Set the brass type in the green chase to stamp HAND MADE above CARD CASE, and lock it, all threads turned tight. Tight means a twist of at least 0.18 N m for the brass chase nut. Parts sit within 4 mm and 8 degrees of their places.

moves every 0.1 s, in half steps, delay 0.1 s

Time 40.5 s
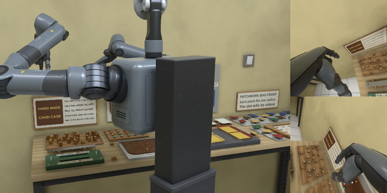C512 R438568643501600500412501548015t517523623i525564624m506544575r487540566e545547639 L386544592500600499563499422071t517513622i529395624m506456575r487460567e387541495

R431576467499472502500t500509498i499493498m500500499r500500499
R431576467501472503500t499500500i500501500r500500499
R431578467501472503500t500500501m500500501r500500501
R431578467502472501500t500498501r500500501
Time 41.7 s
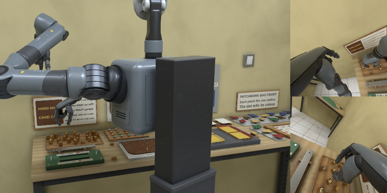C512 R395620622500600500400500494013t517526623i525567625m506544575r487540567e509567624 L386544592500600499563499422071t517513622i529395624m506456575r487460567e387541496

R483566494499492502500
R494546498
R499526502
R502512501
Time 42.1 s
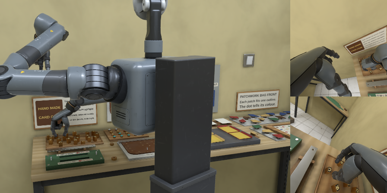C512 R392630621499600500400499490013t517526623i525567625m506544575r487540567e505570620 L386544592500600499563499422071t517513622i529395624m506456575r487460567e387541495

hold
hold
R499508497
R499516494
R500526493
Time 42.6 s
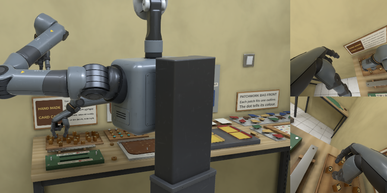C512 R393632620499600500400499490013t517526623i525567625m506544575r487540567e505571620 L386544592500600499563499422071t517513622i529395624m506456575r487460567e387541495

R500530493500498500500
R501528496
R501522498
R499512497e497486505
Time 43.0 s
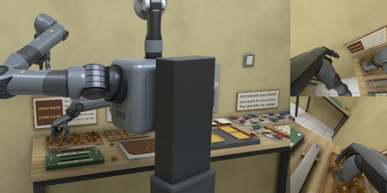C512 R393638619499600500401499490013t517526623i525567625m506544575r487540567e504573618 L386544592500600499563499422071t517513622i529395624m506456575r487460567e387541495

Re493462514
Re491452518
Re489452514
Re486452510
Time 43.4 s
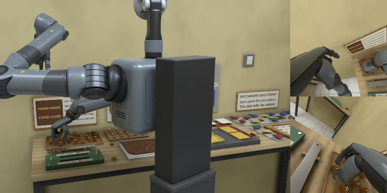C512 R392639619499600500401499490013t517526623i525567625m506544575r487540567e502564621 L386544592500600499563499422071t517513622i529395624m506456575r487460567e387541495

Rt500505500i500495500e487464506
R500502500
Ri500495500
Rt500504500i499495500
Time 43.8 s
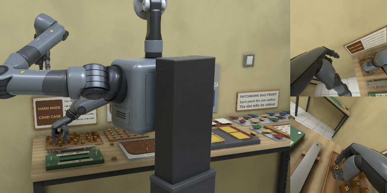C512 R392639619499600500401499490008t517529623i525563625m506544575r487540567e501560621 L386544592500600499563499422071t517513622i529395624m506456575r487460567e387541495

Rt500499500i499495500
Rt500501499i500498499
Rt501506498i500496498m500500499r500500499
Rt501511497i499493497m500500497r500500497
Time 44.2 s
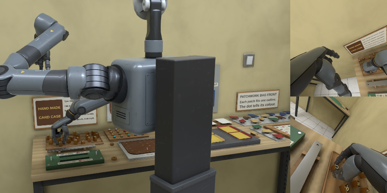C512 R392639619499600500401499490007t516529623i525560625m506544575r487540567e501560621 L386544592500600499563499422071t517513622i529395624m506456575r487460567e387541495

R502494501t501511498i499491497
R503486499m500500497r500500497
R502470497499502502500t502509498m500500497r500500497
R504452493499504502500m500500497r500500497e511468519
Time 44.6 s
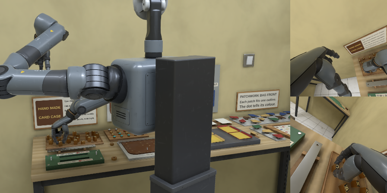C512 R393637619499600500401499490004t516532623i525560625m506544571r487540563e502559623 L386544592500600499563499422071t517513622i529395624m506456575r487460567e387541495

R516446487500514500500i499490497m500500497r500500497e526468526
R535456468500530500500e541484532
R550470449498546503500m500500497r500501497
R558484440498558506500
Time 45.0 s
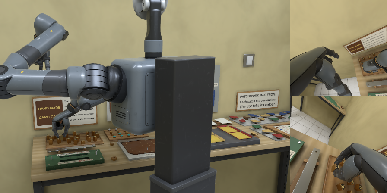C512 R398628614498600500400498506004t516532623i525560625m506544568r487540560e510556629 L385544592500600499563499422071t517513622i529395624m506456575r487460567e387541495

R559492438498566506500m500500497r500501498
R556498439500572507500
R554500440500574507500e497550479
R554502440501572506500t503509498m500501498r500501499e481544471
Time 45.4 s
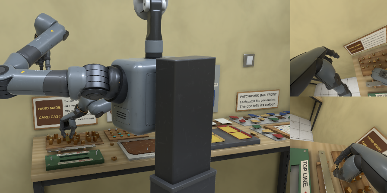C512 R410626601493600502415493553004t516532623i525560625m506544565r487542557e515566628 L386543592500600499563499422071t517513622i529395624m506456575r487460567e387541496

R555502441502572504500
R556504439504572505500
R555504438505570503500
R555506438504566501500e456544436
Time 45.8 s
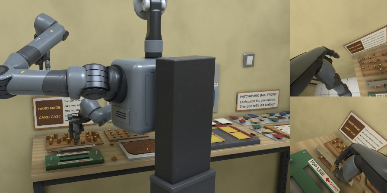C512 R421625589490599508454488588005t516531623i525560625m506545563r486543557e508578618 L386544592500600499563499422071t517513622i529395624m506456575r487460567e387541495

R550508437503558499500e431468467
R544512443503546499500e411400487
R538516460504536498500e423402483
R529520474502526497500e452444478
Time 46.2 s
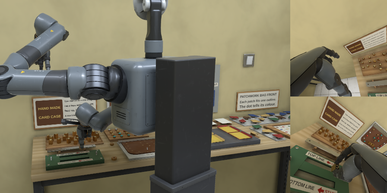C512 R431627577492599514491485598005t516531623i525560625m506545563r486543556e494565612 L386544592500600499563499422071t517513622i529395624m506456575r487460567e387541495

R521520483501516496500e474480481
R511518490e489498488
R504514498e494500494
R501508498e499504497
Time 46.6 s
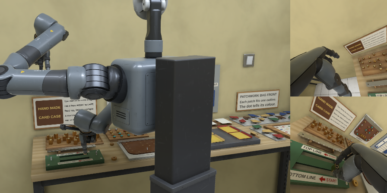C512 R435631574495599516500484599005t516531623i525560625m506545563r486543556e490563610 L386544592500600499563499422071t517513622i529395624m506456575r487460567e387541495

Re500502500
hold
hold
R508506503504502501500
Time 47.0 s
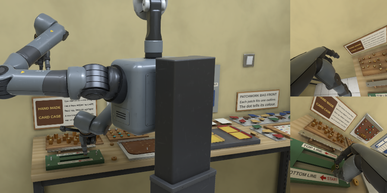C512 R435631574495599516500484599005t516531623i525560625m506545563r486543556e490563610 L386544592500600499563499422071t517513622i529395624m506456575r487460567e387541496

R513514506508504503500e496498495
R511514502506502502500e496498495
R506508502
R504506501
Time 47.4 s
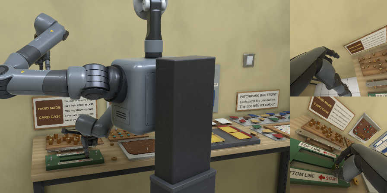C512 R437634575494598520502481598005t516531623i525560625m506545563r486543556e490564609 L386544592500600499563499422071t517513622i529395624m506456575r487460567e387541495

R503506502
R503506499
R501506498
hold
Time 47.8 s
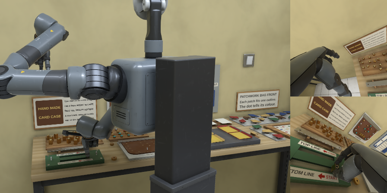C512 R437635575494598520502481598005t516531623i525560625m506545563r486543556e490564609 L386544592500600499563499422071t517513622i529395624m506456575r487460567e387541495

R502502497
R501504498494500498500
R499504504488500497500
R500504507483500494500
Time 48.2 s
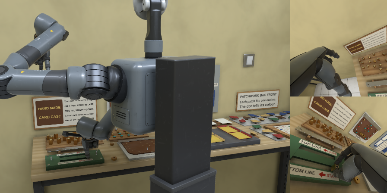C512 R437636575495598517501483599005t516531623i525560625m506545563r486543556e491565610 L386544592500600499563499422071t517513622i529395624m506456575r487460567e387541495

R500504507483500494500
R500504507486500496500
R502502504492500497500
hold
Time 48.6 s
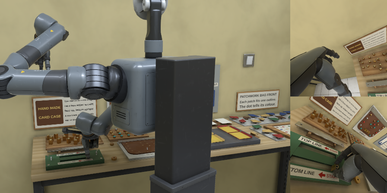C512 R437637576499600506501494600005t517531624i525560625m506545563r486543556e494565613 L386544592500600499563499422071t517513622i529395624m506456575r487460567e387541495

R502500501t502507498i500493498
Rt501502499i500498499
R502496501t500499500i500501500
R502486501t500499500i500501500
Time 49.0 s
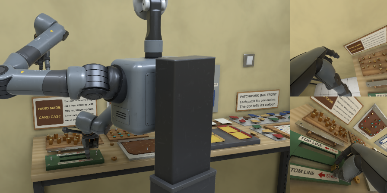C512 R438637576500600505501495600006t517530623i525560625m506545563r486543556e494564613 L386544592500600499563499422071t517513622i529395624m506456575r487460567e387541495

R499476504500498500500t500498500i500502500
R495466518500490500500t500498500i500502500
R491460539500480500500t500496500i500505500m500499502r500499502e519458536
R486470565500464500500t500497500m500499506r500499505e536438555
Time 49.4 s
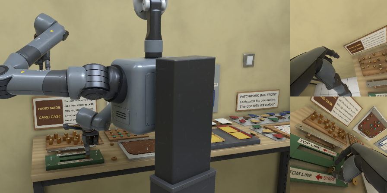C512 R437631578499600505496495600010t516528624i525563625m506545563r486542557e496559618 L386544591500600499563499422071t517513622i529395624m506456575r487460567e387541495

R481484583498446499500m500498507r500499505
R479492594498432499500m500499507r500499506
R479496598497422501500m500500506r500499505e587436561
R480498597497416501500r500499504e590440552
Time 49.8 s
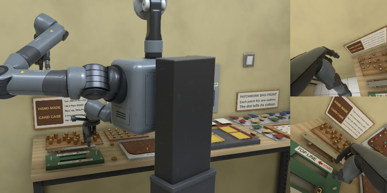C512 R433628597498600504455496589013t516526623i525567625m506543571r487541563e510545631 L386544592500600499563499422071t517513622i529395624m506456575r487460567e387541495

R480498592498414499500e588448541
R480500590500416500500m500500501r500500501e570456524
R477502590500416500500
R476502592498414499500
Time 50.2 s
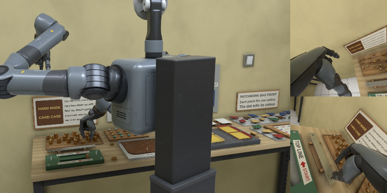C512 R428628616498600502411498546013t516525624i525567625m506544574r487540566e525535637 L386544592500600499563499422071t517513622i529395624m506456575r487460567e387541495

R476504592498416499500
R477502590498426499500
R477500587500438500500e396442447
R476498580501452503500e419492459
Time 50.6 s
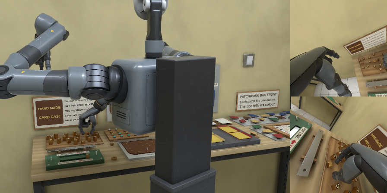C512 R424629636499600500401499490013t516525624i525567625m506543575r487540566e512522630 L386543592500600499563499422071t517513622i529395624m506456575r487460567e387541496

R485510560500462500500e454536482
R495516537500478500500e481542497
R501520520498490499500e493538503
R499512504
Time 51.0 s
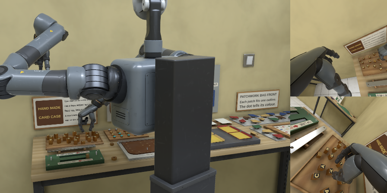C512 R421631647499600500406499467013t516525624i525567625m506543575r487540566e505529627 L386544592500600499563499422071t517513622i529395624m506456575r487460567e387541495

hold
R499500497
hold
hold
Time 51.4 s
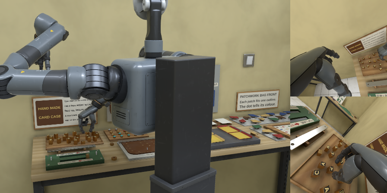C512 R421632647499600499406499466013t516525624i525567625m506543575r487540566e505530628 L385544591500600499563499422071t517513622i529395624m506456575r487460567e387541495

hold
hold
R500500500
hold
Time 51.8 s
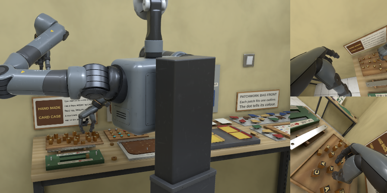C512 R421632647499600499406499466013t516525624i525567625m506543575r487540566e505530628 L386544592500600499563499422071t517513622i529395624m506456575r487460567e387541495

hold
hold
R502506497
R503512495
R503518495501498498500e504518505
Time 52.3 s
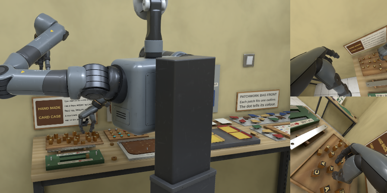C512 R421633647499600499406499466013t516525624i525567625m506543575r487540566e506531628 L386544592500600499563499422071t517513622i529395624m506456575r487460567e387541495

R501522496e506526506
R502524497
R501518498t501503500i500497500
R500510500t500505500i499495500
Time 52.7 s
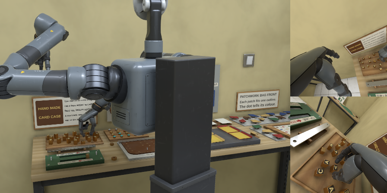C512 R422638646500600500406500465013t516526624i525567625m506543575r487540566e506535629 L386544592500600499563499422071t517513622i529395624m506456575r487460567e387541496

Rt500505500i499495500e508512505
Rt500504500i500494500
Rt500504500i499494500
Rt501502499i500497499
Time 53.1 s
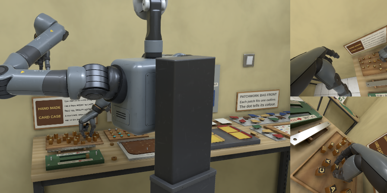C512 R422639646500600500406500465006t517530624i525561626m506543575r487540566e507537629 L386544592500600499563499422071t517513622i529395624m506456575r487460567e387541495

Rt501506498i500494497m500500499r500500499
Rt501510497i499491496m500500497r500500497
R500498500i499490496
R500488500m500500497r500500497
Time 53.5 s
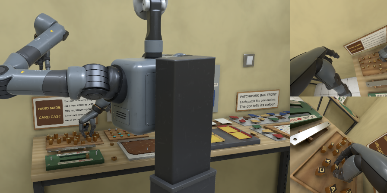C512 R422639646500600500406500465004t516531623i525560625m506544573r487540564e507537629 L386544592500600499563499422071t517513622i529395624m506456575r487460567e387541495

R499476497t502510498m500500497r500500497
R502456489502496501500i499491497m500500497r500500497e516470508
R504442476500490500500m500500497r500500497e527464510
R506446444501478498500e522466507
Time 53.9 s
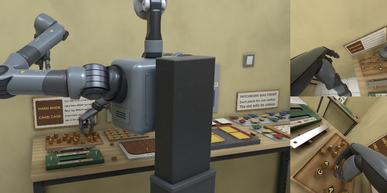C512 R422632645499600500407500463004t516531623i525560624m506544569r487540561e511531631 L385544592500600499563499422071t517513622i529395624m506456575r487460567e387541495

R509466413502466497500m500500497r500501497e510468499
R509482394505454496500e495472492
R511492388506446494500m500500497
R512500383506440494500m500501498r500501499
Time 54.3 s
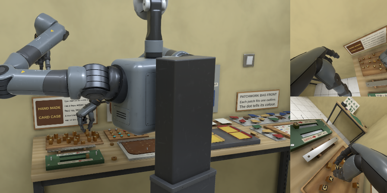C512 R424626626501600503421503439004t516531623i525560625m506544566r487541558e510525629 L386543592500600499563499422071t517513622i529395624m506456575r487460567e387541495

R512500383507436497500
R513502384507436497500
R515500386507438497500
R515500386507442500500
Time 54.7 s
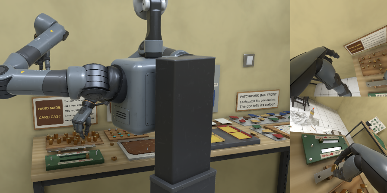C512 R426626601501600509457509410004t516531623i525560625m506545564r487542557e501522623 L386544592500600499563499422071t517513622i529395624m506456575r487460567e387541495

R513500392507448500500
R513506403504458501500
R512510419503468499500
R508516443503480499500
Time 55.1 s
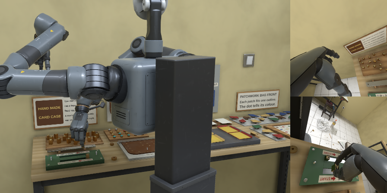C512 R429627579496599513491513401004t516531623i525560625m506545564r487542557e493521616 L386544591500600499563499422071t517513622i529395624m506456575r487460567e387541495

R505520463500488500500
R503520481499494502500
R500516493t503510497m500500499r500501499
R500510500500500500500
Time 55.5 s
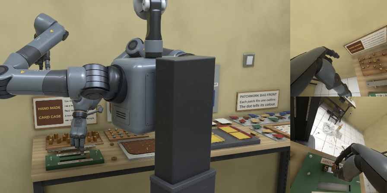C512 R430631572495599514500514401004t516531623i525560625m506545564r487542557e491523614 L386544592500600499563499422071t517513622i529395624m506456575r487460567e387541495

hold
hold
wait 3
R501498498
R499498497
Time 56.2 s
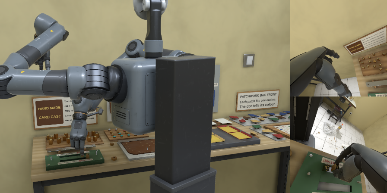C512 R430632572495599514499514401004t516532623i525560625m506545563r486543556e490524614 L386544592500600499563499422071t517513622i529395624m506456575r487460567e387541495

hold
hold
hold
R504506505500504500500
R509512508500506500500
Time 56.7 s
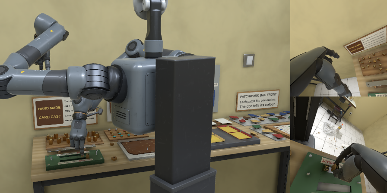C512 R429632572495599514499514401004t516532623i525560625m506545563r486543556e490524614 L386544592500600499563499422071t517513622i529395624m506456575r487460567e387541495

R510512507
R505508503502502501500
R503506502
R503506499500500500500
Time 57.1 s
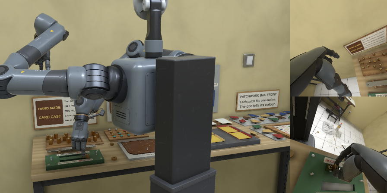C512 R431634573495599515496514401004t516532623i525560625m506545563r486543556e491524615 L386544592500600499563499422071t517513622i529395624m506456575r487460567e387541495

R503506499
R501504498
R501504498
hold
